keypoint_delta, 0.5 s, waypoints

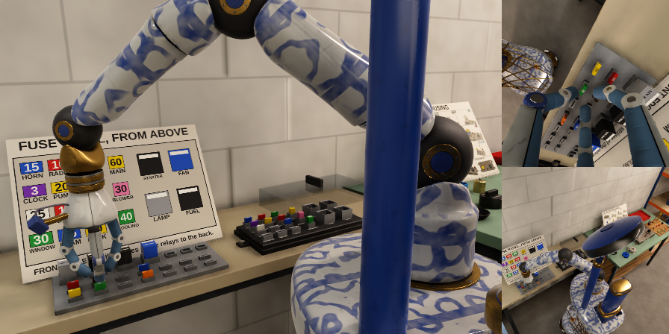R -279 320 621, 1 100 1, -47 0 88, 25, tips 0 -20 146, 18 11 147, -18 10 146. Base. Camera 376, -1 22 97, 100 3 0

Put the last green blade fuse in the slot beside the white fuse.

R501519500495499508503499491t500504500i496497500m504498500 B500500500
